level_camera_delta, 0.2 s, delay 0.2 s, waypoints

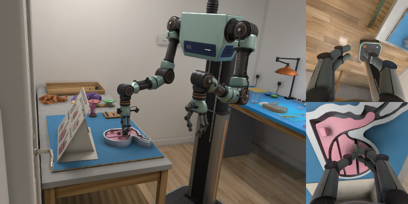R -117 614 1445, 4 99 -10, 38 -10 -92, 0, tips 0 -9 145, 12 8 146, -12 7 147. L 224 455 1134, 0 100 0, -67 0 74, 30, tips 0 24 146, 12 -23 147, -12 -23 147. Base. Camera 691, 2 29 96, 100 -8 0

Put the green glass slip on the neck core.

R502512500500500500500t500511495i500492496m500491496 L500500501500500500499t500501500i500500500m500500500 B500500500
